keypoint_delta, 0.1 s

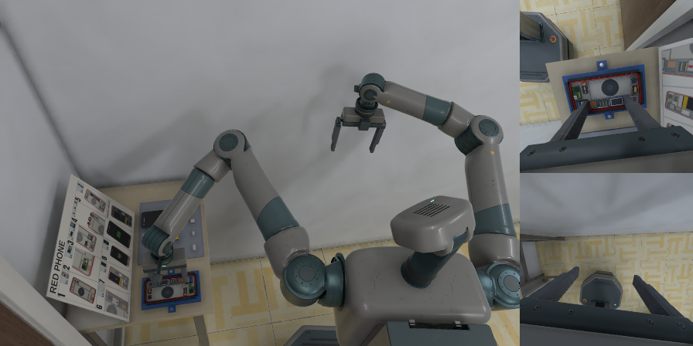R 371 936 933, 0 100 0, 100 0 -2, 128. L -247 1192 537, 0 100 0, -99 0 -17, 83. Base. Camera 1225, 3 76 65, 100 -4 0

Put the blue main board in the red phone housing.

R500500500500500500500500500 L499500500491500498511500502 B500500500
